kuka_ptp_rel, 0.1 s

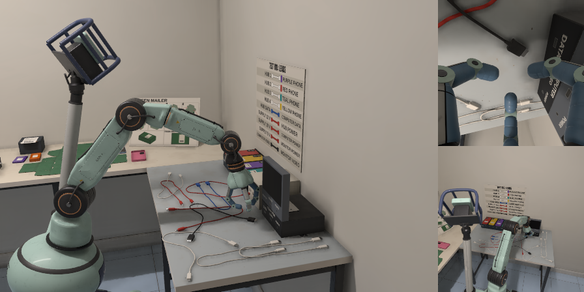R joints 14 19 82 -2 53 21, 571 -153 61, 19 -13 -97, 81 -53 23, 41, tips 0 -25 132, 27 15 133, -27 15 133. Torso joints 74. Base. Camera 171 -1407 710, 22 93 -30, 97 -24 -2

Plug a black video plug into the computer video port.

PTP_REL {A1 -0.13, A2 0.00, A3 0.01, A4 -0.05, A5 -0.16, A6 0.01}
GRIP(37.7)
